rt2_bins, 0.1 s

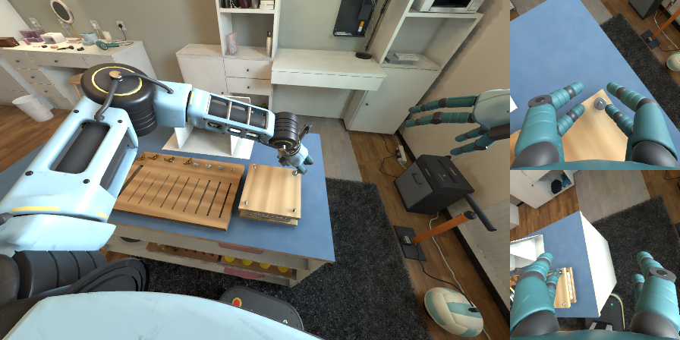R 554 -285 1091, 51 27 -82, -7 -93 -35, 112, tips 19 -66 131, 19 66 131, -19 66 131, -19 -66 131. L 551 0 897, 44 -24 -87, -47 -88 0, 31, tips 18 24 131, 19 -23 131, -19 -23 131, -19 23 131. Base. Head 17 50. Camera 128 20 1330, 62 19 -76, 29 -96 0

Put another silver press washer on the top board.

0 128 128 128 128 128 128 0 128 128 128 128 128 128 128 128 128 128 128 128 126 149 129 129 128 126 181 128 128 128 128 128 128 128 128 128 128 128 128 128 128 128 128 128
